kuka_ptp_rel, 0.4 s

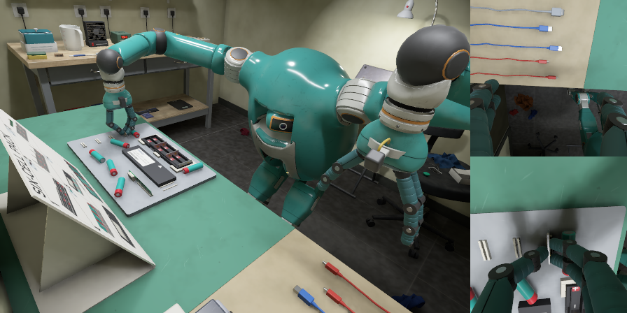R joints 95 88 -66 101 99 -90 -144, 494 -360 853, -8 0 -100, -100 0 8, 0, tips 0 -8 146, 12 8 147, -12 8 147. L joints 153 103 -105 100 -69 104 -63, 441 419 1037, 0 0 -100, 0 -100 0, 126, tips 0 75 145, 12 -74 147, -12 -74 147. Torso joints 370. Base. Camera 855 503 1324, -63 -58 -52, -72 69 10

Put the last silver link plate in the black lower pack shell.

R: PTP_REL {A1 0.90, A2 0.31, A3 0.65, A4 -0.11, A5 0.73, A6 -1.45, A7 0.48}
R: GRIP(0.1)
R: SET_thumb({thumb_x 0.0, thumb_y 5.2, thumb_z -2.5})
R: SET_index({index_x 0.0, index_y -4.2, index_z -1.5})
R: SET_middle({middle_x 0.0, middle_y -4.1, middle_z -0.9})
